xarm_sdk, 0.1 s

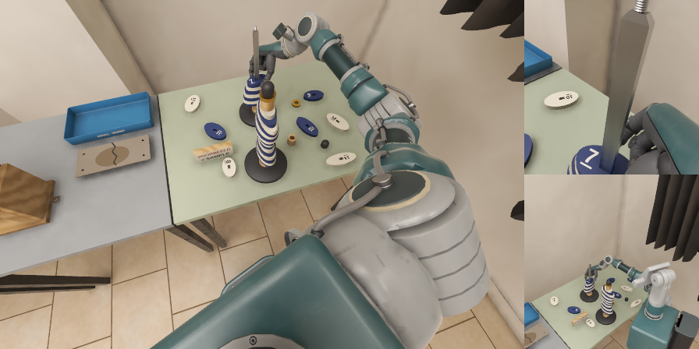R 617 -372 158, -3 48 -88, 100 7 1, 29, tips 16 17 124, 15 75 125, 7 45 63, -10 43 56, -22 42 51. Base. Head -34 63. Camera 105 -41 653, 37 -25 -89, -57 -82 0
arm.set_servo_cartesian([617.3, -371.7, 158.1, 179.6, -28.9, 94.3])
arm.set_gripper_position(254)
arm.move_thumb(15.6, 16.5, 124.3)
arm.move_index(14.8, 75.2, 125.2)
arm.move_middle(6.7, 45.1, 62.9)
arm.move_ring(-10.0, 42.6, 55.9)
arm.move_little(-22.1, 41.6, 50.8)
base.move(0.0, 0.0, 0.0)
head.move(-34.5, 63.1)

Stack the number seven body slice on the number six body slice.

arm.set_servo_cartesian([617.5, -372.0, 159.1, 179.6, -28.8, 94.3])
arm.set_gripper_position(284)
arm.move_thumb(15.7, 15.1, 124.3)
arm.move_index(14.9, 77.2, 125.2)
arm.move_middle(6.7, 44.6, 65.4)
arm.move_ring(-10.5, 42.1, 56.5)
arm.move_little(-21.7, 41.6, 50.7)
